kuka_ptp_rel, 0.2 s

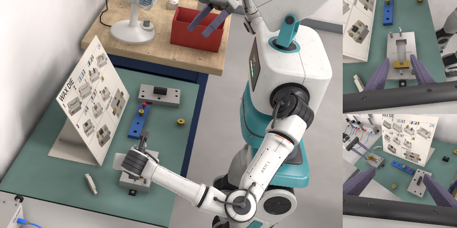R joints 6 65 47 143 -71 92 38, 330 -250 342, 57 51 -65, 37 -86 -35, 128. L joints 36 50 -28 87 -82 88 -72, 475 238 84, 0 -67 -74, -100 0 0, 56. Torso joints 381. Base. Camera 424 1259 1150, -2 -78 -63, -99 -7 13

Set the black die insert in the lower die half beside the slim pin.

R: PTP_REL {A1 -0.03, A2 -0.10, A3 0.05, A4 -0.04, A5 -0.01, A6 0.08, A7 -0.08}
L: PTP_REL {A1 -6.55, A2 5.46, A3 4.80, A4 7.59, A5 1.05, A6 -8.13, A7 10.00}
